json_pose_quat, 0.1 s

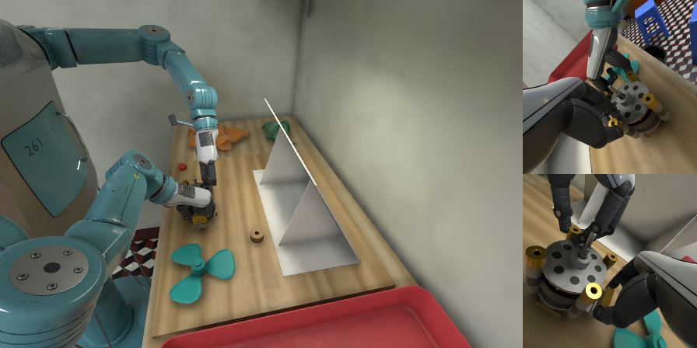R 420 -64 63, 1 16 -99, 100 -3 0, 18, tips 15 24 124, 15 68 125, 6 45 63. L 453 30 111, 1 0 -100, -8 100 0, 7, tips 15 -34 124, 24 -56 125, 5 -56 124. Base. Camera 482 -548 547, 16 79 -60, 98 -20 1
{"right": {"position": [0.420, -0.064, 0.063], "rotation": [0.053, -0.716, -0.694, -0.058], "gripper": 0.018, "thumb": [0.015, 0.024, 0.124], "index": [0.015, 0.068, 0.125], "middle": [0.006, 0.045, 0.063]}, "left": {"position": [0.453, 0.030, 0.111], "rotation": [0.004, -0.042, 0.999, -0.002], "gripper": 0.007, "thumb": [0.015, -0.034, 0.124], "index": [0.024, -0.056, 0.125], "middle": [0.005, -0.056, 0.124]}, "base": [0.000, 0.000, 0.000]}

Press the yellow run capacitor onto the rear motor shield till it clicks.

{"right": {"position": [0.420, -0.065, 0.054], "rotation": [0.054, -0.716, -0.694, -0.052], "gripper": 0.002, "thumb": [0.019, 0.055, 0.113], "index": [0.020, 0.039, 0.114]}, "left": {"position": [0.453, 0.031, 0.105], "rotation": [0.001, -0.040, 0.999, 0.001], "gripper": 0.000, "thumb": [0.018, -0.062, 0.112], "index": [0.021, -0.044, 0.120], "middle": [0.005, -0.046, 0.119]}}
